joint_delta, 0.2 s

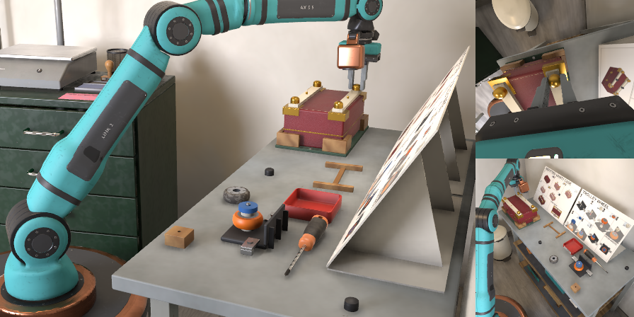R joints -69 32 59 0 89 138, 380 847 933, 0 0 -100, 93 37 0, 22. Camera 1404 -650 1329, -67 67 -33, 70 71 1

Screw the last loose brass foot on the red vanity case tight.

R500501498501502635478
